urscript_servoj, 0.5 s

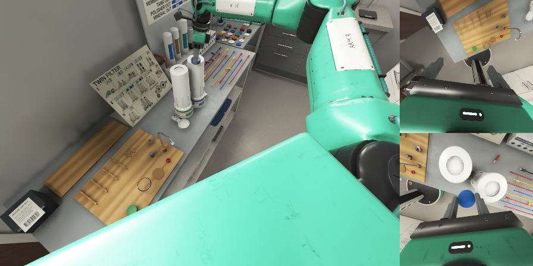R joints 103 40 -108 71 -72 76 -35, 732 -301 354, 7 15 -99, 89 -45 -1, 41. L joints -10 129 33 123 132 -84 46, 403 299 548, 0 0 -100, 0 -100 0, 110. Torso joints 831. Base. Head -25 57. Camera 119 -30 749, 49 -24 -84, -43 -90 0
servoj([1.7968, 0.7016, -1.8887, 1.2448, -1.2503, 1.3301, -0.6140]) # right
rq_move(160) # right
servoj([-0.1736, 2.2484, 0.5845, 2.1512, 2.3084, -1.4637, 0.8060]) # left
rq_move(0) # left
set_torso([0.831])
set_base([0.000, 0.000, 0.0000])
set_head([-0.4443, 0.9895])

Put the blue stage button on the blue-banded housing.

servoj([1.7348, 0.6407, -1.8606, 0.9446, -1.2283, 1.3810, -0.8398]) # right
rq_move(183) # right
servoj([-0.1716, 2.2477, 0.5845, 2.1528, 2.3087, -1.4646, 0.8069]) # left
set_base([0.000, 0.000, 0.0002])
set_head([-0.4426, 0.9881])
